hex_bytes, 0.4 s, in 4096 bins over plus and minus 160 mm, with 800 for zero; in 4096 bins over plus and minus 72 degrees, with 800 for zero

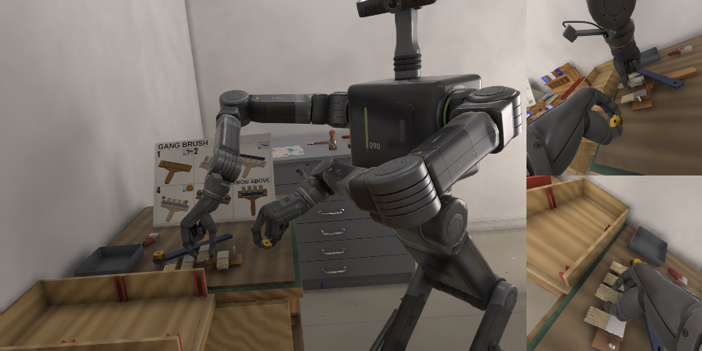R -190 410 875, 15 97 -21, -99 14 -5, 13, tips 15 28 124, 15 66 125, 7 45 62, -10 42 56, -22 42 51. L -31 395 876, -37 93 7, 87 31 39, 17, tips 14 -30 124, 24 -60 125, 6 -64 126, -10 -43 56, -22 -42 51. Base. Camera 473, -3 25 97, 100 10 0

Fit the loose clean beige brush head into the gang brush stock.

7C38138AA7FF80480DFFF800800800800800800800800800800800800800800800800800800800800800FB780F80980B800800800800800800800800800800800800800800800
